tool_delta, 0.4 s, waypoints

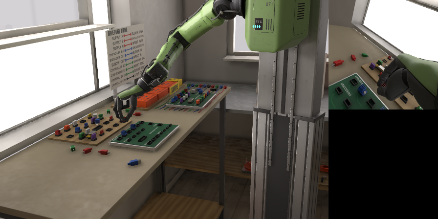R -176 467 1397, -18 97 -17, -98 -18 0, 2, tips 16 37 124, 23 50 124, 6 59 125, -10 43 56. Base. Camera 545, -1 30 95, 100 4 0

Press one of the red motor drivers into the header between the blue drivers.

R509480523505501503498t498508497i500499500m499491496r500500500 B500500500
